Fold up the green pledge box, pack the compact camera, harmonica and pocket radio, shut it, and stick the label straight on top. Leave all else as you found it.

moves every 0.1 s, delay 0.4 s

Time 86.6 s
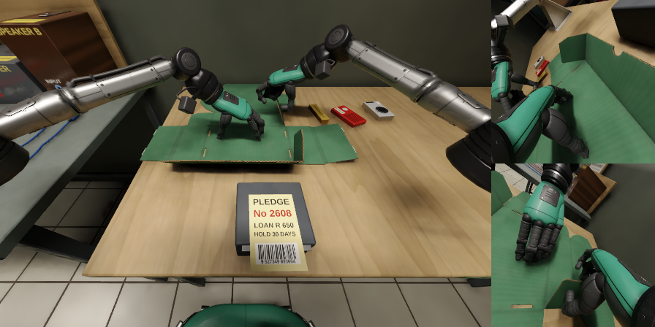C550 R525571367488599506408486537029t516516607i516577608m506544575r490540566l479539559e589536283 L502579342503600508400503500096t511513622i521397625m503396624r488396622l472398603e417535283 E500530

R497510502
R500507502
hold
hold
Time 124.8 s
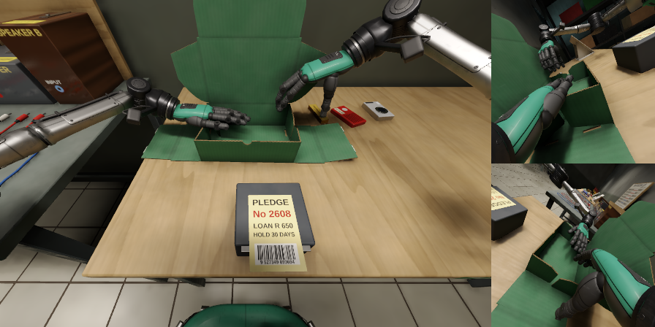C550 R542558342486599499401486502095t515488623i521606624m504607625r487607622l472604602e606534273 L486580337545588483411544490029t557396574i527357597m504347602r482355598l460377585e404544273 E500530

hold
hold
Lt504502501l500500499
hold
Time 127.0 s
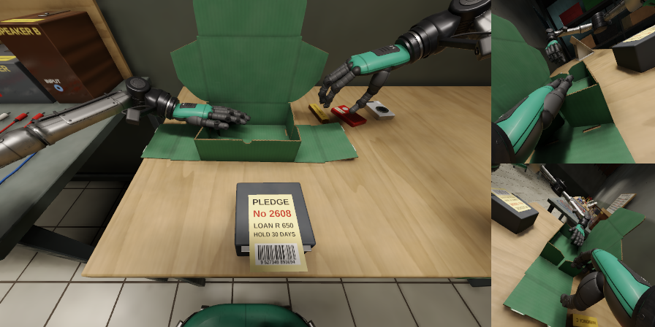C550 R566554340477597500403477502059t515512624i521584625m504590625r488587622l473589609e614534265 L486580337546587484411545490029t556396574i527357597m504347602r482355598l461378586e404544273 E500530

R506522501500501504500 Ll499500501
R503516501500500507500 Lt503501500
R503510502500500510500 Lt503501500l499500500
R502508503500500510500 Lt503501500l499500500
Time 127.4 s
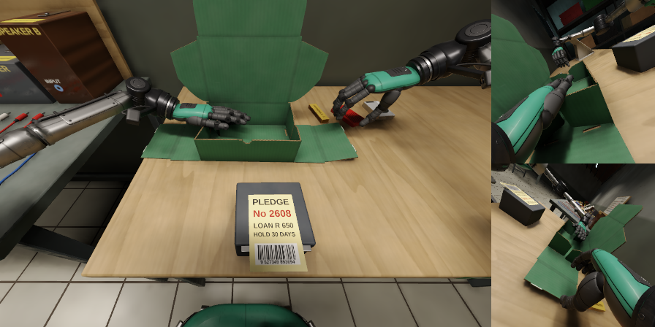C550 R576564340471596500404471502061t515509624i521585625m504586625r488586622l473588609e616538262 L486580337546587484411545490029t556396574i527357597m504347602r482355598l461378586e404544273 E500530

R500509502500501512500 Lt503501500
R498508502500501515500 Ll500500499
R496506502500500517500
R491503503500500517500 Lt504502501l500500499
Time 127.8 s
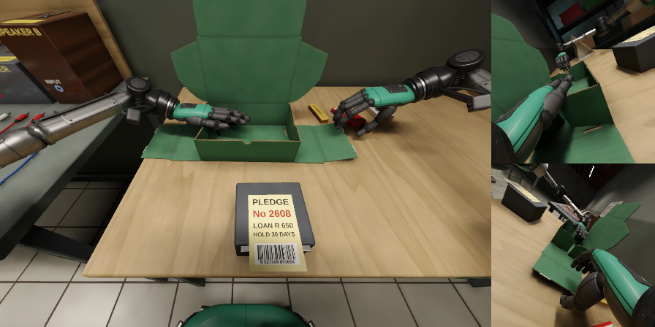C550 R578571340462592500408462502061t515509624i521585625m504586625r488586622l473588609e617542261 L486580337545588484411544490029t556396574i527357597m504347602r482355598l460377586e404544273 E500530

R486502503499500514500e493517501
R481501502499500510500e494517499 Lt502501500l500501501
R476501502500500503500e496514498 Ll500500501
R471501502500500494500e498509498 Lt503502500
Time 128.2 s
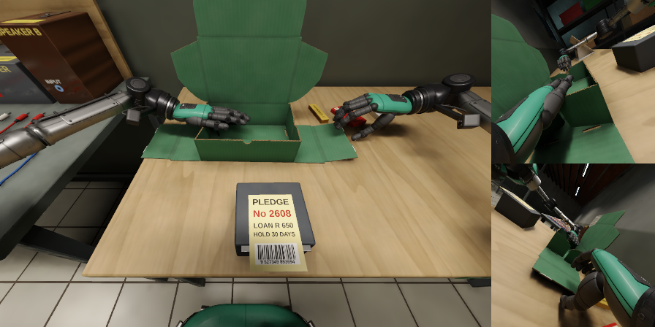C550 R576573340443582501418443502061t515509624i521585625m504585625r488586622l473588609e615547261 L486580337546588484411545490029t556396574i527357597m504347602r482355598l460378585e404544273 E500530

R469501502499500489500 Lt503502500l500501501
R470500502499500487500
R475496503500500487500 Lt503501500
R480492503500500489500 Lt504501500
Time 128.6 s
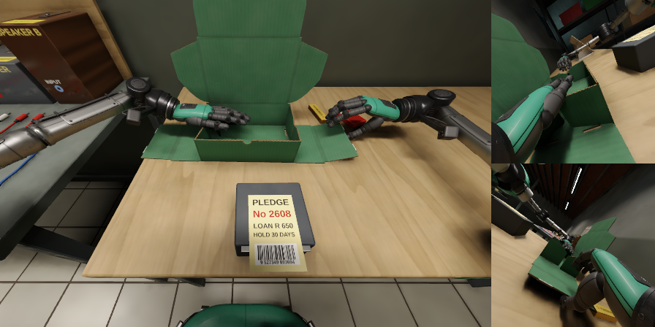C550 R569573340432573501427432502061t515508624i521585625m504585625r488586622l473588609e613554261 L486580337546588484411544490029t555396574i527357597m504347602r482355598l460377585e404544273 E500530

R484487503499500491500
R485484503499499493500 Lt504502501l500501501
R483482502500499495500 Lt504502501
R480481502500500496500t499505501
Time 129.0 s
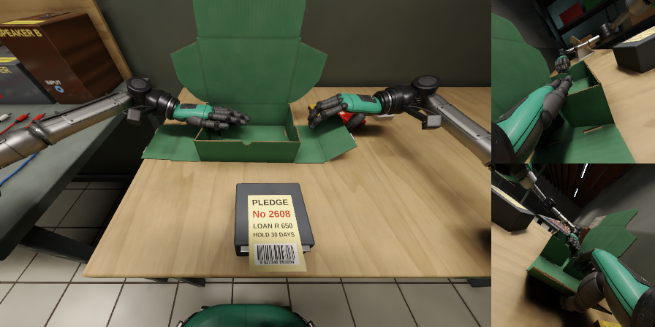C550 R558572340446584500416446502062t515507624i521585625m504585625r488586622l473588609e613553262 L486580338545588483411544490029t554396574i527357597m504347602r482355598l460378585e404544273 E500530

R477481503499500496500t499508501
R475484503499499495500t500511501e493488511 Lt504502500
R472488503499499494500t500513501 Ll500499500
R470491503500500493500t500513500 Lt503502500
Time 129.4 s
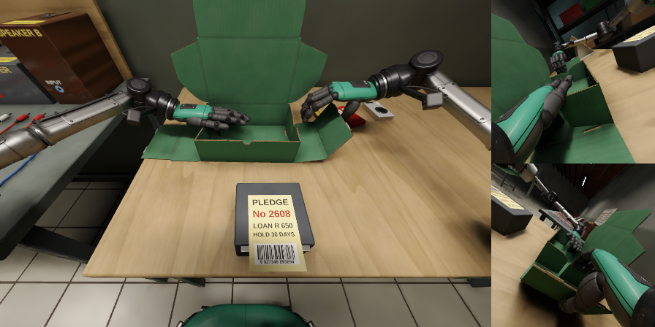C550 R553566340456590500410456502068t515502624i521585625m504585625r488586622l473588609e612549264 L486580338546588484411544490029t556396574i527357597m504347602r482355598l460378586e404544273 E500530

R470495503500500494500t500512500
R471499503499499494500t500510500 Lt503501500l500502502
R474501503499499494500t500507500 Lt503501500l500503503
R477502503499500495500 Lt503501500
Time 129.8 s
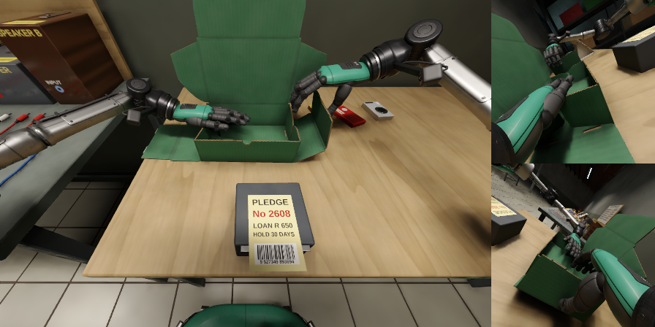C550 R544558341464593500407464502066t515503624i521585625m504585625r488586622l473588609e609544268 L486580338546587484411545490029t556396574i527357597m504347602r482355598l460377585e404544273 E500530

R489496502499500497500t500502500 Lt503502500l500500499
R507484500499500498500t500499500 Ll499499498
R522474498500500499500t501497500 Lt505502500
R530470497500500499500t501497500e511484493 L498520497t506502500l499499499
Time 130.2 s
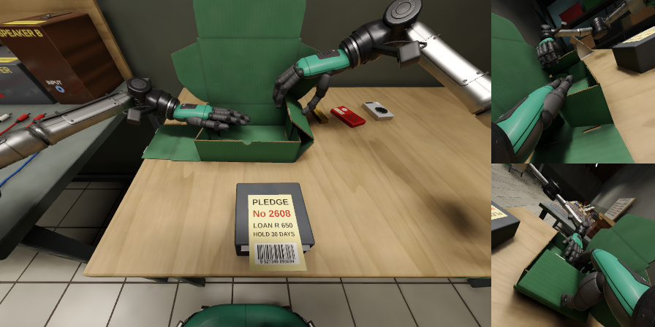C550 R534555341474597500403474502056t515513624i521585625m504585625r488586622l473588609e604541274 L486580338545588483411544490029t556396574i527357597m504347602r482355598l461378586e404544273 E500530

R535477498500500498500t501496500e512484492 Lt506502500
R540486499499500498500 Lt503501500
R543493500499500498500t500497500
R543495500499499498500e510492491 Lt502501500l500501501
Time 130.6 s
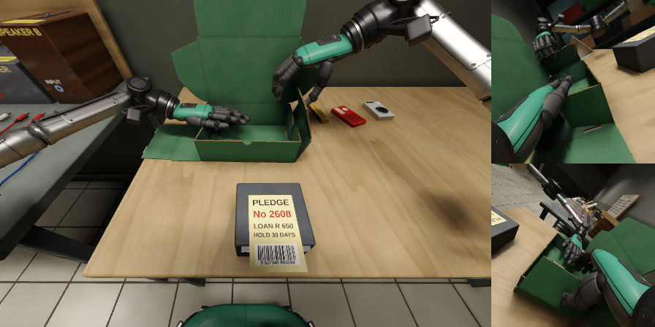C550 R535548340478598500402478502056t514513624i521585625m504585625r488586622l473588609e604537274 L486580337545588483411544490029t555396574i527357597m504347602r482355598l460378585e404544273 E500530

R540496500500499497500e509491491
R535497501e507493493 Lt502501500l500501502
R525499501 Ll500501502
R511501502499500499500 Ll500501501
